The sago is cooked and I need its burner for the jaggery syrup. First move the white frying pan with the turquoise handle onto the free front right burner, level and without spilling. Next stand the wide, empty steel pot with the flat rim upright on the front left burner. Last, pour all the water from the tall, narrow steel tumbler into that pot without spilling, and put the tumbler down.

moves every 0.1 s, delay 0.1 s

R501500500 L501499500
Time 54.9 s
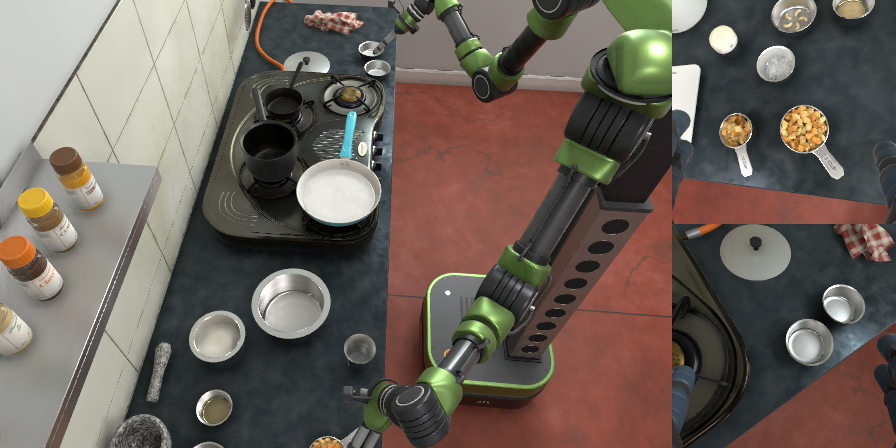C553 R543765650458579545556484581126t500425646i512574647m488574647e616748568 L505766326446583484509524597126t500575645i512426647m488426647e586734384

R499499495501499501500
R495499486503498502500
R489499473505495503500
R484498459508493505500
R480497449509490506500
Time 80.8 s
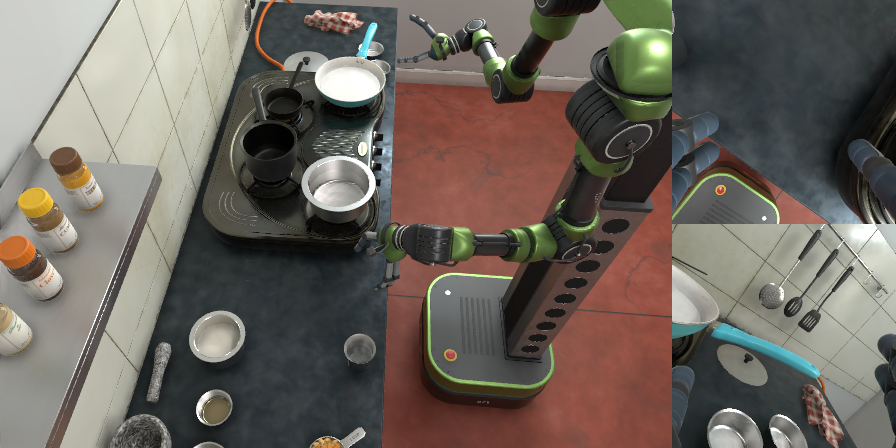C553 R561773657405495532527432568126t500425645i512574647m488574647e628750566 L521783425454589499458480588093t500556646i512446647m488445646e635753433

L512516442487514515500
L513514446488513516500
L515510451488512518500
L516508456489510519500
L516505462489508520500
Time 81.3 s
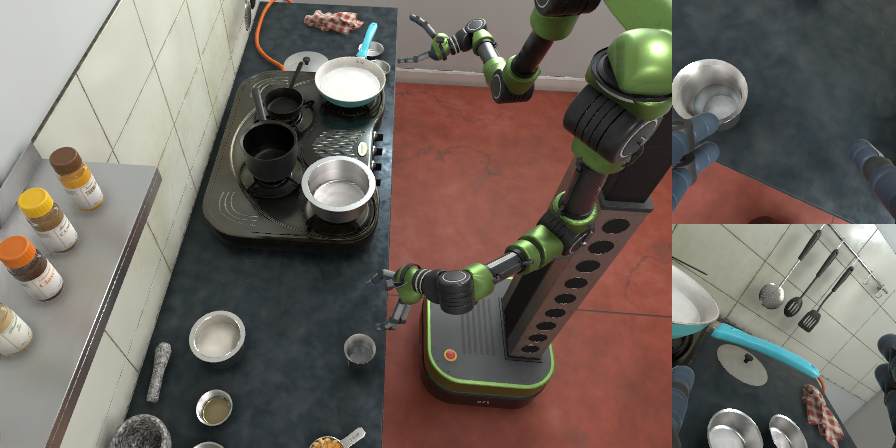C553 R561773657405495532527432568126t500425645i512574647m488574647e628750566 L525789403434575496479487597093t500556646i512446647m488445646e635753439

L517502466490507520500
L517500469491507521500
L517500471491506521500
L515501472491506521500
L512504474492505519500
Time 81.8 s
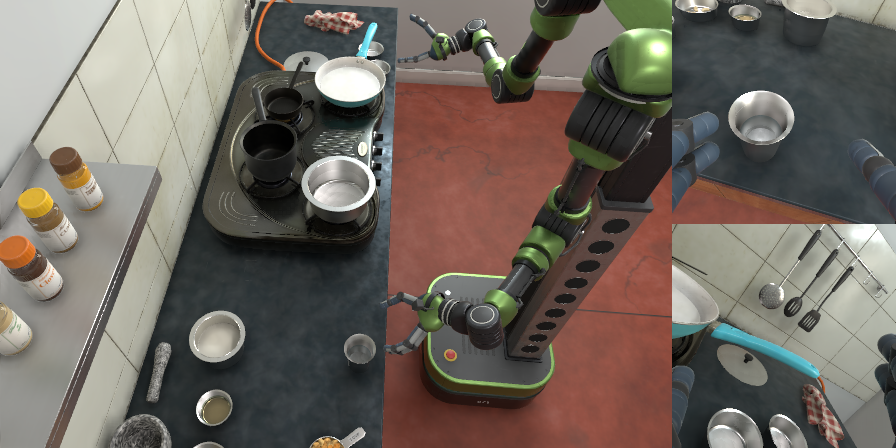C553 R561773657405495532527432568126t500425645i512574647m488574647e628750566 L532789390414551495492496600093t500556646i512446647m488445646e632753444

L505510481494504513500
L499516489497502507500
L497514495
L498508498
hold
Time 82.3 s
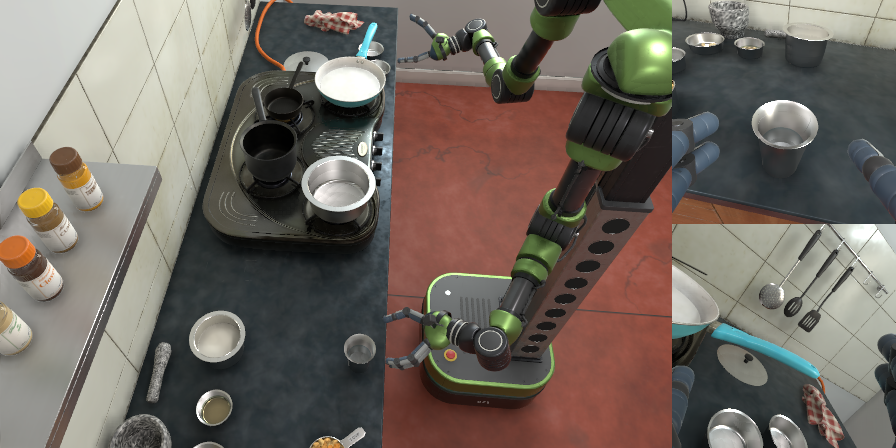C553 R561773657405495532527432568126t500425645i512574647m488574647e628750566 L532793385409540496496500600093t500556646i512446647m488445646e629753441

hold
hold
L498506500
L494513501
L489523502
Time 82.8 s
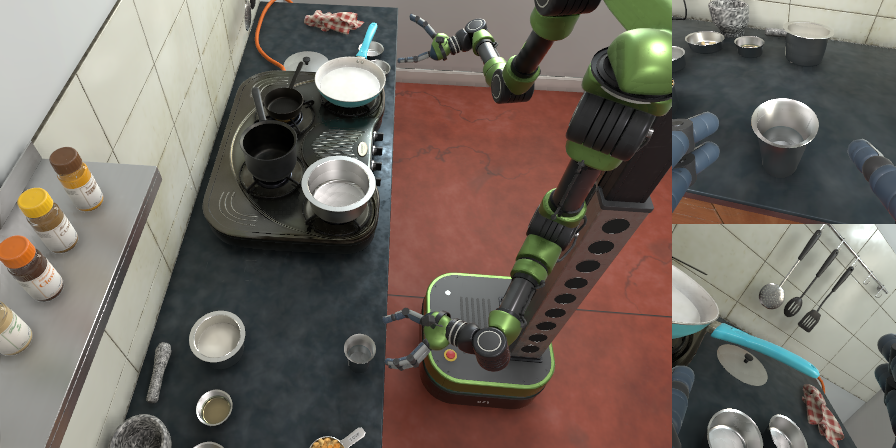C553 R561773657405495532527432568126t500425645i512574647m488574647e628750566 L531796386409541496496500600093t500556646i512446647m488445646e629753440

L485530502
L479534502
L475534501t500496500i500504500m500505500
L472529500t500489500i500511500m500513500
L473523499t500489500i500511500
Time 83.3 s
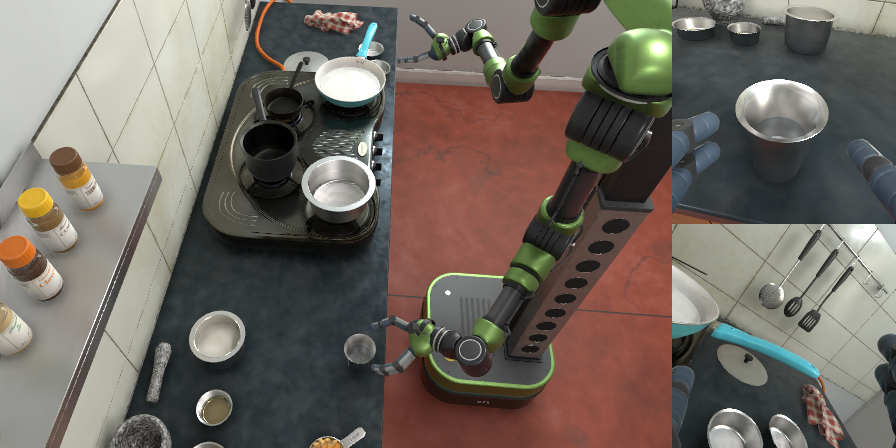C553 R561773657405495532527432568126t500425645i512574647m488574647e628750566 L522808387409540496496500600086t500552646i512449647m488450646e625754433

L477517499t500489500i500511500m500512500
L482512499t500489500i500512500m500512500
L489507499t500488500i500512500m500512500
Lt500489500i500511500m500506500
Lt500499500i500500499m500501500
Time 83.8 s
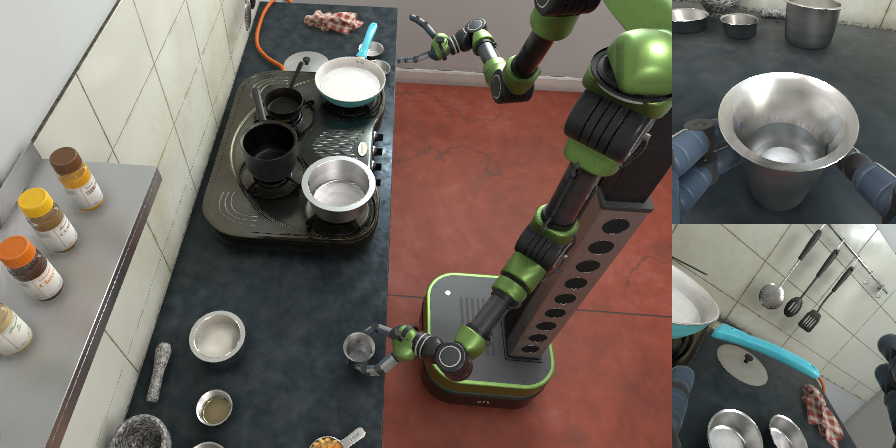C553 R561773657405495532527432568126t500425645i512574647m488574647e628750566 L515813386409541496496500600056t500538646i512464647m488465647e620754428

Lt500493498i500504499m500505499
Lt500486496i500509498m500511498
Lt500485496i500511498
Lt500482496i500515497m500516497
Li500516498
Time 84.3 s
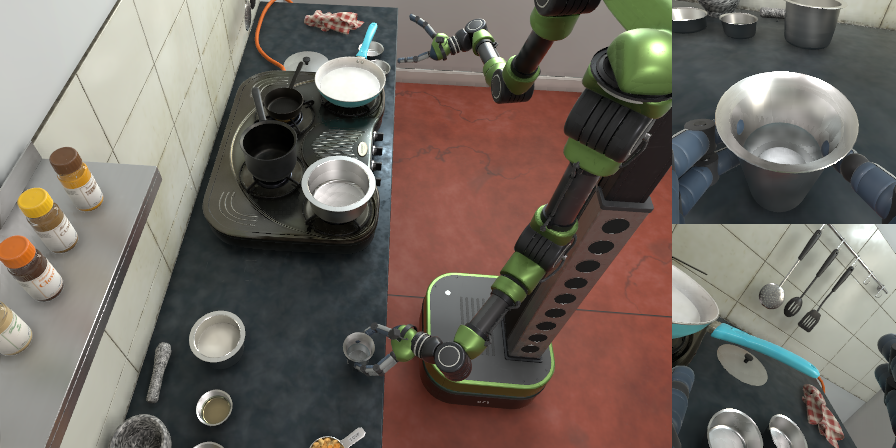C553 R561773657405495532527432568126t500425645i512574647m488574647e628750566 L515813386409541496496500600055t500536645i512463646m488465646e620754428

hold
Li500515498
hold
L501499499
L501495499
